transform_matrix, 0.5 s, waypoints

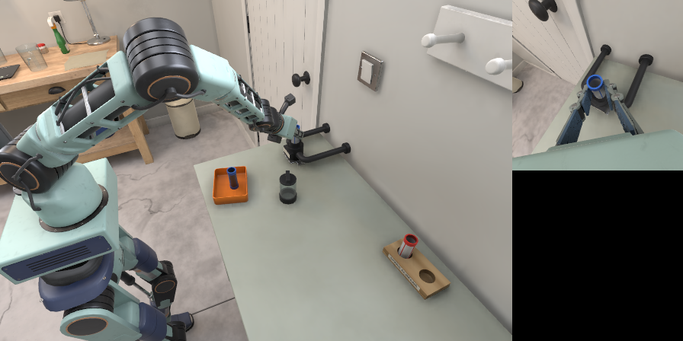R 676 155 108, 58 45 -68, 62 -78 2, 29. Base. Camera 304 -581 697, 21 71 -67, 93 -36 -8
matrix: 0.524 0.620 0.585 0.676 0.431 -0.785 0.446 0.155 0.735 0.018 -0.678 0.108; gripper: 0.029
base: 0.000 0.000 0.000

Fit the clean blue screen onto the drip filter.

matrix: 0.523 0.619 0.585 0.675 0.431 -0.785 0.446 0.154 0.735 0.019 -0.678 0.107; gripper: 0.048
